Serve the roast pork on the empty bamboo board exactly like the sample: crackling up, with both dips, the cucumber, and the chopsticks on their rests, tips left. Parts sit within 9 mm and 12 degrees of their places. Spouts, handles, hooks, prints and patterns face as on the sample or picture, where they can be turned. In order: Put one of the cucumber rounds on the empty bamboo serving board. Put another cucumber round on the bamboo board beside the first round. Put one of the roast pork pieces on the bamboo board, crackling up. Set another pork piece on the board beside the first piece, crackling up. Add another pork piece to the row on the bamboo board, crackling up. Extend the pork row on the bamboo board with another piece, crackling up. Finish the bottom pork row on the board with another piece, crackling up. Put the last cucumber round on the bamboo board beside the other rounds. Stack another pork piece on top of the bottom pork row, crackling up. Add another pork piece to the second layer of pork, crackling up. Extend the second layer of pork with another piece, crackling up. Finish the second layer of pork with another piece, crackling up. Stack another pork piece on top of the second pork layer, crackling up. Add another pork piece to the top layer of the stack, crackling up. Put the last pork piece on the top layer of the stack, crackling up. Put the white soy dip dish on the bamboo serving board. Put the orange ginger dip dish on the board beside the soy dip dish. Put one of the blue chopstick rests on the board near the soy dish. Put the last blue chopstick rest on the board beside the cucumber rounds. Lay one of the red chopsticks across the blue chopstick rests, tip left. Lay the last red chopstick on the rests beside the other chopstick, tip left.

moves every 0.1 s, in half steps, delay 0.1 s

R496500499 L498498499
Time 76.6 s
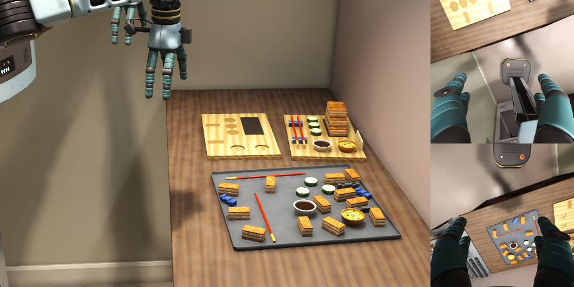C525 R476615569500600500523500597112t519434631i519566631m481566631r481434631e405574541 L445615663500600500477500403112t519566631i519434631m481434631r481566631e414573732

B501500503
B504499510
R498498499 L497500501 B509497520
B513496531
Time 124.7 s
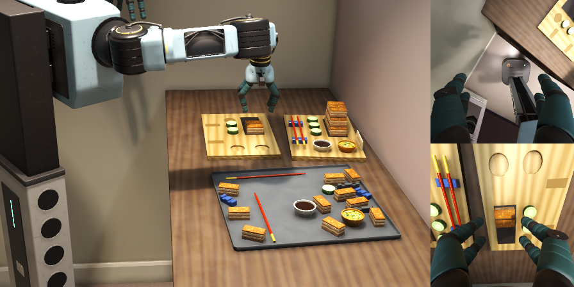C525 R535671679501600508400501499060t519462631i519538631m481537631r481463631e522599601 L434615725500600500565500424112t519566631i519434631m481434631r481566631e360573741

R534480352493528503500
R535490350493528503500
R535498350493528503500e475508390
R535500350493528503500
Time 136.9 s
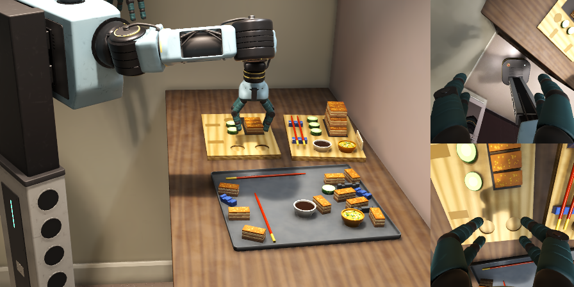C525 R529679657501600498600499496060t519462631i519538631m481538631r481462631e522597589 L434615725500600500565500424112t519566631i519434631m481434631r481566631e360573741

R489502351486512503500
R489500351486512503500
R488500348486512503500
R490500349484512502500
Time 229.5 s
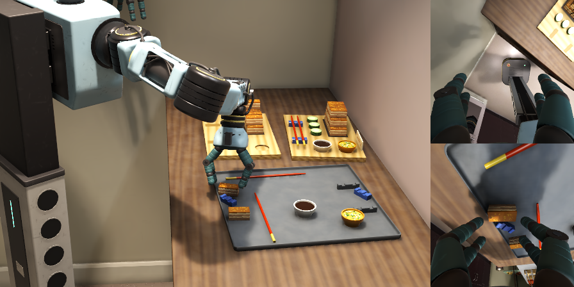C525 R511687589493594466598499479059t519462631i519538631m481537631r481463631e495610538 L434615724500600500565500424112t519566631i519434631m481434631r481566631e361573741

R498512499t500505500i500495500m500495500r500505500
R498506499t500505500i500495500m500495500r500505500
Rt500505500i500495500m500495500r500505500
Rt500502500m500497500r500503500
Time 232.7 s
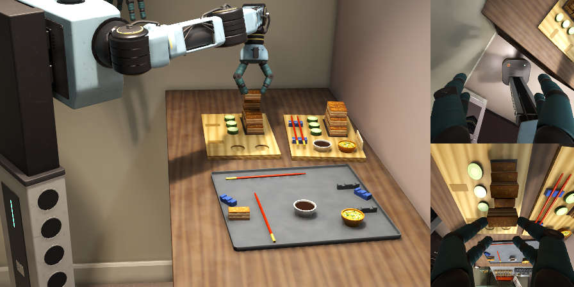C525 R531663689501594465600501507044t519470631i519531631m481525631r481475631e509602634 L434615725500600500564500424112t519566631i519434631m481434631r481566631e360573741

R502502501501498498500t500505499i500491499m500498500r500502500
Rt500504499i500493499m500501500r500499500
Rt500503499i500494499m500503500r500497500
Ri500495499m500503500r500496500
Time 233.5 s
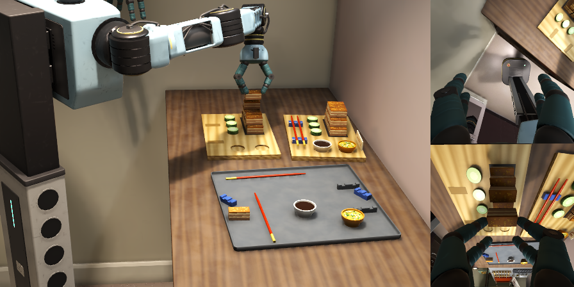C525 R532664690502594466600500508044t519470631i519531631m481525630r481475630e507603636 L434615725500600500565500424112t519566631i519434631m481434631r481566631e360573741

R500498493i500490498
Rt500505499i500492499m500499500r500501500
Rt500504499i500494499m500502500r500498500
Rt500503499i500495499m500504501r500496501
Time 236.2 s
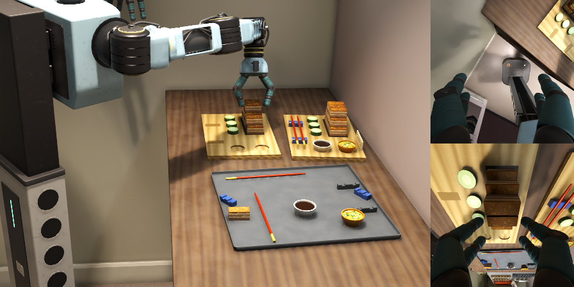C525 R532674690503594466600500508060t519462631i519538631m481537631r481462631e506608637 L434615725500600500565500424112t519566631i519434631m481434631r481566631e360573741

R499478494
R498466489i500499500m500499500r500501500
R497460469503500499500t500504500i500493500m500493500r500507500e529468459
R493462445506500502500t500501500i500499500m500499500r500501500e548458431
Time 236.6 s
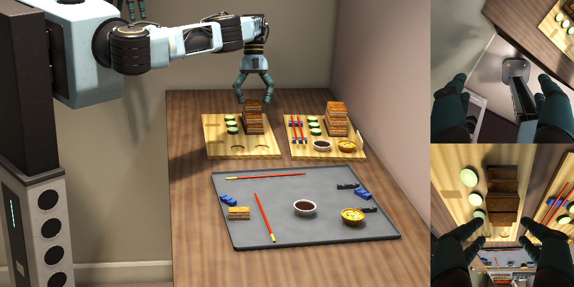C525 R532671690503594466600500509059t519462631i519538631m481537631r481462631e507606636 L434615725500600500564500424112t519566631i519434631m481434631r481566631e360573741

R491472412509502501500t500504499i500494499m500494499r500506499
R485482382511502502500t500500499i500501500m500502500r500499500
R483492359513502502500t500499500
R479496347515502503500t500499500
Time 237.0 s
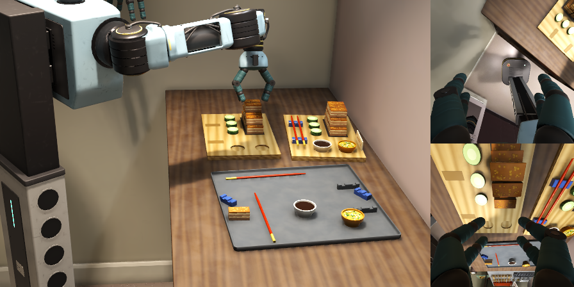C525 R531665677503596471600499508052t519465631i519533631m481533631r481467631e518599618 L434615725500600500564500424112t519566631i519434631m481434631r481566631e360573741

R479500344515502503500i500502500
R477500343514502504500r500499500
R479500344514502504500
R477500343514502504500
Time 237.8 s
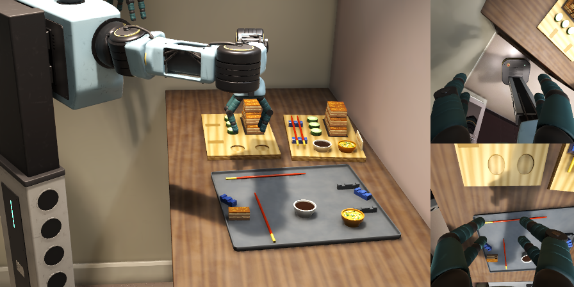C525 R524665623501600491600499507055t519464631i519536631m481536631r481465631e510604553 L434615724500600500565500424112t519566631i519434631m481434631r481566631e360573741

R476542345512502503500e335554380
R477556347513500502500
R477564350513500502500
R478566353512502501500
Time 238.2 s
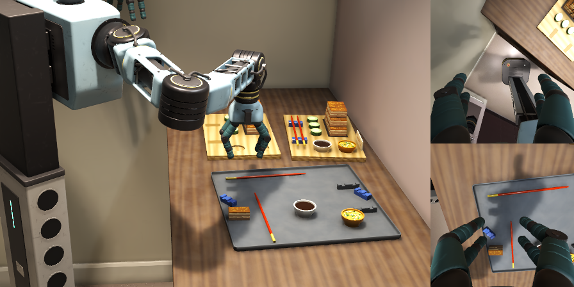C525 R520672596500600500600500506055t519464631i519536631m481536631r481465631e482613530 L434615724500600500565500424112t519566631i519434631m481434631r481566631e361573741

R480560371510502499500e369508480
R485548396507502500500e403504491
R489532433504500501500e442504497
R494516462
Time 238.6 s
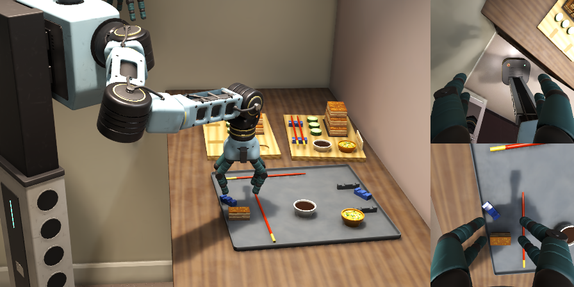C525 R517682573500600508600500505055t519464631i519536631m481536631r481464631e457615525 L434615724500600500565500424112t519566631i519434631m481434631r481566631e361573741

R497508483500500500500
R497502493
hold
hold
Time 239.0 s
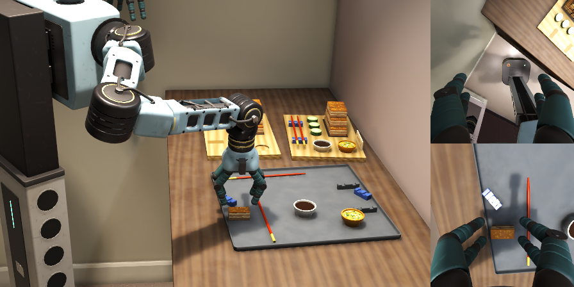C525 R517685569499600509600500505055t519464631i519536631m481536631r481464631e453615525 L434615724500600500565500424112t519566631i519434631m481434631r481566631e361573741

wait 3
R498500503
hold
hold
R499498502
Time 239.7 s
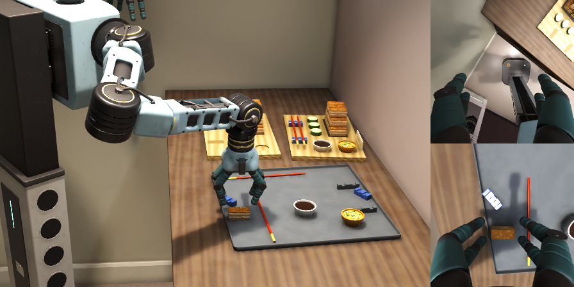C525 R516685569499600509600500505055t519464631i519536631m481536631r481464631e453615525 L434615724500600500564500424112t519566631i519434631m481434631r481566631e361573741

hold
hold
R500508500
R499520497e508490498
R499528497e516482498
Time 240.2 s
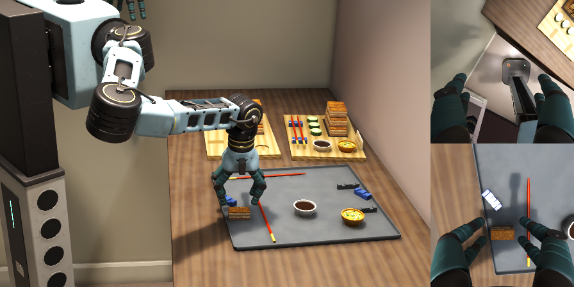C525 R517686569499600509600500505055t519464631i519536631m481536631r481464631e453615525 L434615724500600500564500424112t519566631i519434631m481434631r481566631e361573741

R499530497t500505500i500495500m500495500r500505500e514482497
R498522499
R497514501t500505500i500495500m500495500r500505500
Rt500504500i500495500m500495500r500505500
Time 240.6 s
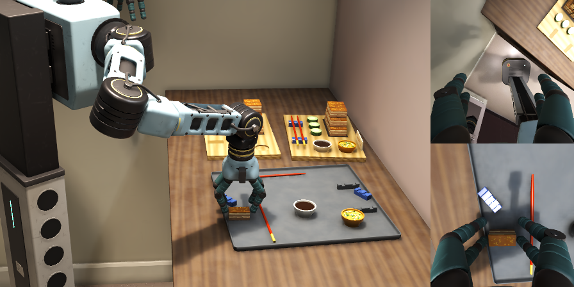C525 R517690569499600509600500505048t519468631i519533631m481532631r481468631e456612524 L434615724500600500564500424112t519566631i519434631m481434631r481566631e361573741

Ri500495499m500495499r500505499
Rt500504500i500492499m500492499r500508499
Rm500492499
Rm500492499r500508499
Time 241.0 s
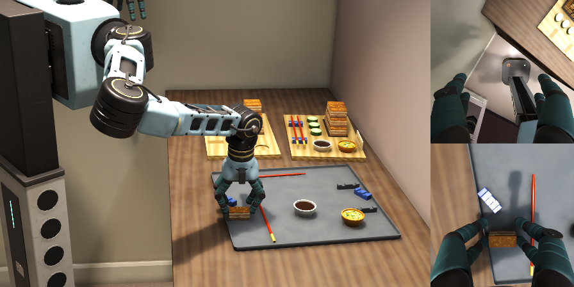C525 R517691569499600509600500505038t519472631i519526631m481531631r481470631e456612524 L434615724500600500565500424112t519566631i519434631m481434631r481566631e361573741

Rt500499500i500503500m500497500r500502500
R500498500i500504501
R500492500m500496500r500503500
R499478502
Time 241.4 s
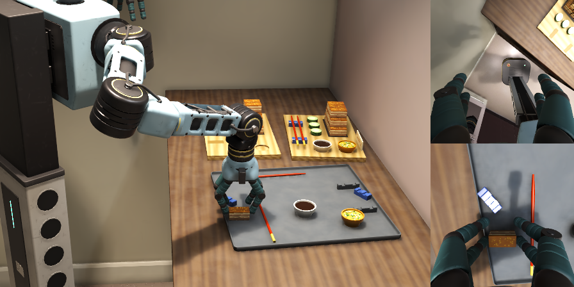C525 R517691569499600509600500505038t519472631i519527631m481531631r481469631e456612524 L434615724500600500565500424112t519566631i519434631m481434631r481566631e361573741

R499462504500496500500m500495500r500504500
R501440517500486500500r500505500
R502424533500472500500m500494499r500506499e514494500
R506414557500454500500e541496503
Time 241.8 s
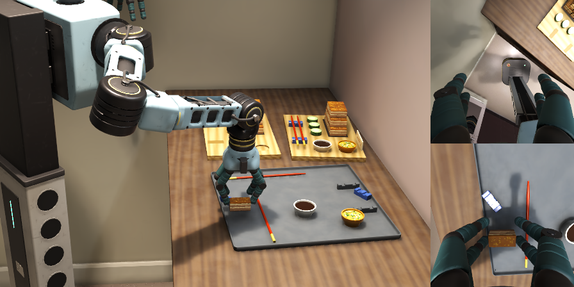C525 R517683571499600509599500510040t519472631i519528631m481530632r481469632e455611524 L434615724500600500565500424112t519566631i519434631m481434631r481566631e361573741

R508412578500438500500r500507499e566498506
R513420595500426500500m500493499e593496512
R515436604500418500500r500507499e612500524
R514456608500414500500r500508499
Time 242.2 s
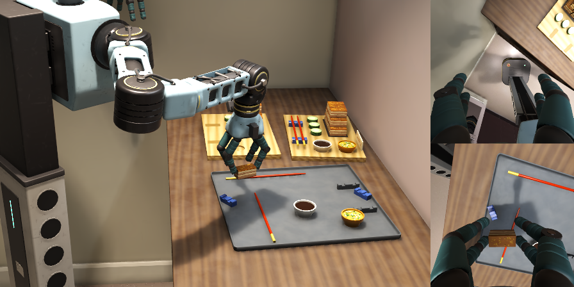C525 R519668584496600507589500546040t519472631i519528631m481530632r481470632e465611525 L434615724500600500564500424112t519566631i519434631m481434631r481566631e361573741

R514474608500414500500m500492499
R512488609502414501500m500492498r500508498
R512494609502414501500r500509498
R511496606502414501500m500491498
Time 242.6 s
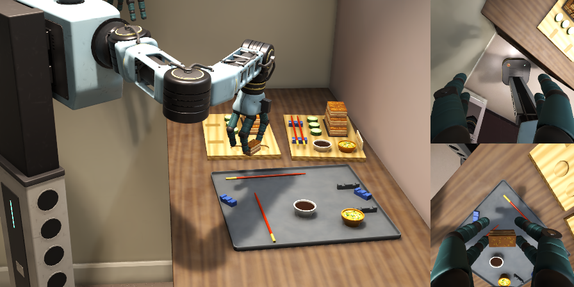C525 R522664604492600504552501585040t519472631i519528631m481530631r481470631e487609533 L434615724500600500564500424112t519566631i519434631m481434631r481566631e361573741

R511498606500416500500
R513498607501416498500r500509498
R513498607503416499500m500490498
R513498607503416499500r500510498
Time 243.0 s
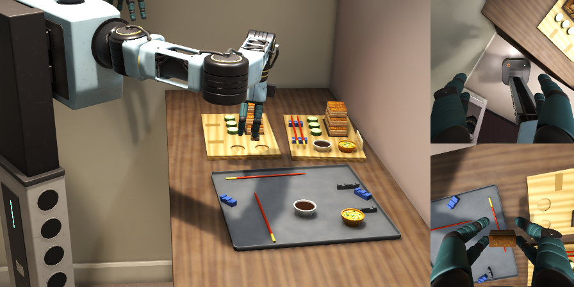C525 R525664623491600499502501600040t519472631i519528631m481530631r481470631e506606548 L434615724500600500564500424112t519566631i519434631m481434631r481566631e361573741

R511500606503414499500e559484609
R513500607501414498500m500489498
R513498607501416498500r500511498
R513498607501416498500
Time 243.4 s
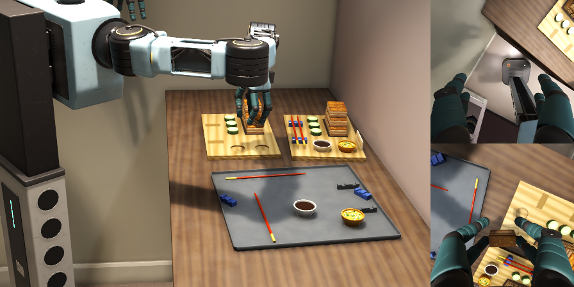C525 R527664642492600495450501587040t519472631i519528631m481530631r481470631e518603567 L434615724500600500564500424112t519566631i519434631m481434631r481566631e360573741

R513498607503416499500m500488498
R512500604503414499500e513494614
R512500604503416499500
R513502603503416499500r500512498
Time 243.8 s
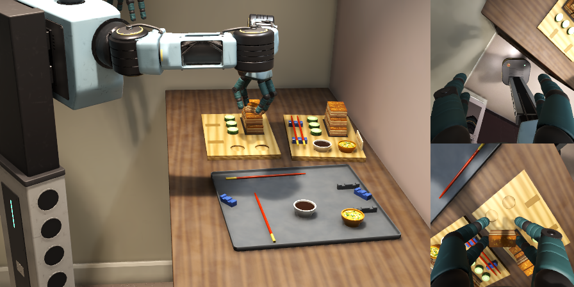C525 R530664662495599491413500550040t519472631i519528631m481530631r481470631e522602588 L434615725500600500565500424112t519566631i519434631m481434631r481566631e360573741

R512504597501420498500m500488497r500512497
R512508583501432498500m500487497
R510510564504446498500r500513497
R507510540504466498500
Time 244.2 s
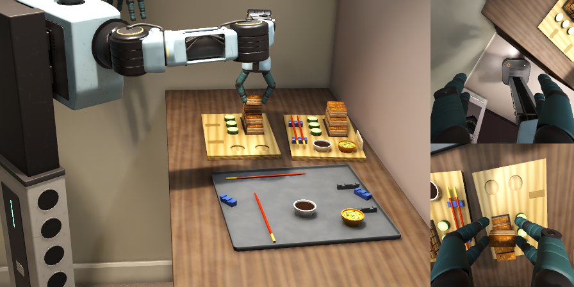C525 R532665679499599490400499505040t519472631i519528631m481529631r481470631e521603607 L434615725500600500564500424112t519566631i519434631m481434631r481566631e360573741

R506506521504480498500m500487497
R503502507501492498500
Rm500486497
Rr500514497
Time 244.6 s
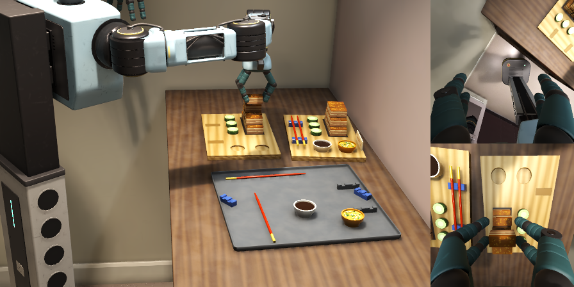C525 R533666683500600491400500492040t519472631i519528631m481529631r481471631e520604612 L434615725500600500564500424112t519566631i519434631m481434631r481566631e360573741

hold
hold
hold
Rm500485497r500515497
R501498496
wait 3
R497508498r500516497
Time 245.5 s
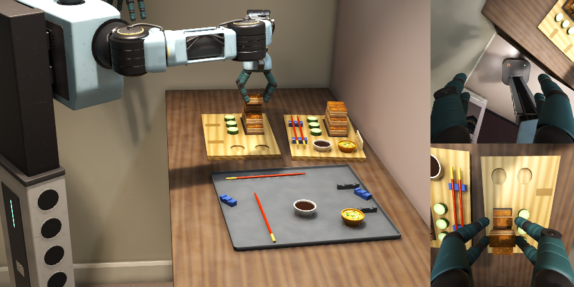C525 R533666683501600491400500493040t519472631i519528631m481529631r481471631e520604612 L434615725500600500565500424112t519566631i519434631m481434631r481566631e360573741

R495518497m500484496
R494530498500502500500
R496536499r500516496e498510506
R496536499
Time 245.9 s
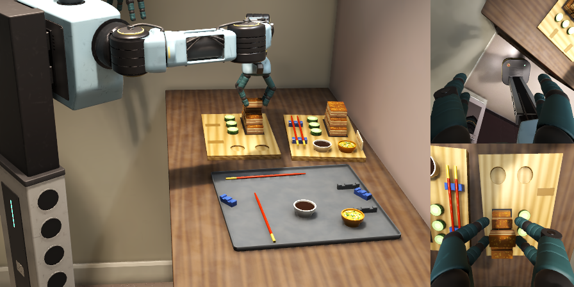C525 R532670683501600491400500493040t519472631i519528631m481529631r481471631e520605612 L434615725500600500564500424112t519566631i519434631m481434631r481566631e360573741

R497530498
R498520499m500483496
R499510497t500494500i500507500m500489497r500510497
R499504497t500490501i500510500m500494498r500505498
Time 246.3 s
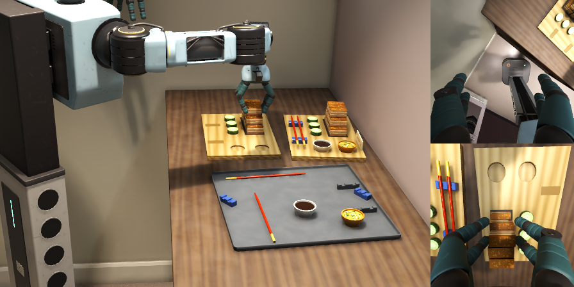C525 R532675683501600491400500494040t519472631i519528631m481529631r481471631e520607613 L434615725500600500564500424112t519566631i519434631m481434631r481566631e360573741

Rt500491500m500496498r500504498
Rt500495500m500497498r500503498
Rm500499499r500502499
Rm500500499r500501499
Rm500501500r500499500
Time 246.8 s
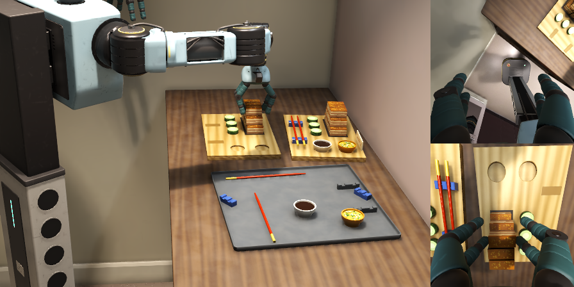C525 R532676683501600491400500494059t519462631i519537631m481531630r481469630e520607613 L434615725500600500565500424112t519566631i519434631m481434631r481566631e360573741

Rm500502500r500498500
Rm500502501r500497501
Rm500503501r500496501
Rm500505501r500495501
hold
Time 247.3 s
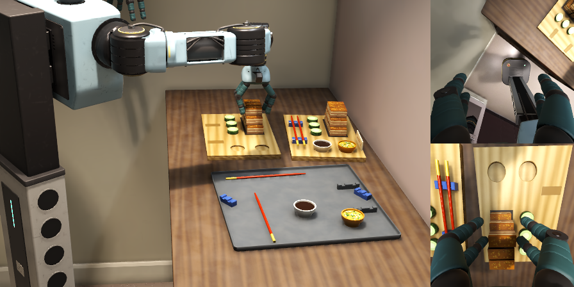C525 R532676683501600491400500494059t519462631i519537631m481533631r481466631e520607613 L434615725500600500565500424112t519566631i519434631m481434631r481566631e360573741

hold
hold
R498496499
R498490499
R498478496
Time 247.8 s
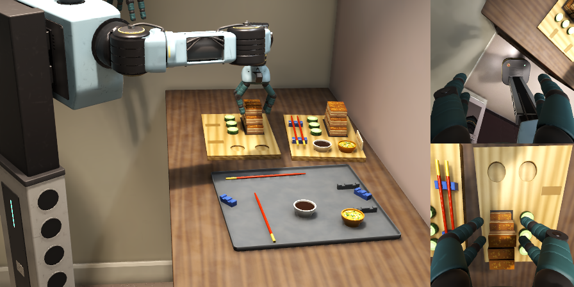C525 R532675683501600491400500494059t519462631i519537631m481537631r481463631e520607613 L434615725500600500564500424112t519566631i519434631m481434631r481566631e360573741

R499466490i500499500m500499500r500501500
R503460473500502500500t500504500i500494500m500494500r500506500
R509462453503506499500t500503500i500497500m500497500r500503500
R516472422503510499500t500504499i500495499m500495499r500505499
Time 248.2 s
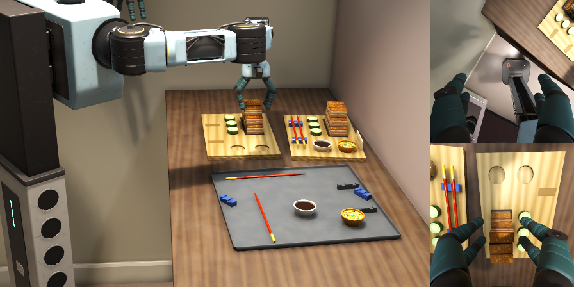C525 R532671682501600491400500494057t519463631i519537631m481536631r481464631e520605611 L434615725500600500565500424112t519566631i519434631m481434631r481566631e360573741

R522484395502512501500t500501500i500500499m500501500r500499500
R527492374502514501500m500501500r500499500e508494380
R527498362502514501500i500501500e497494371 Le503502502
R529500356502516501500e486498366
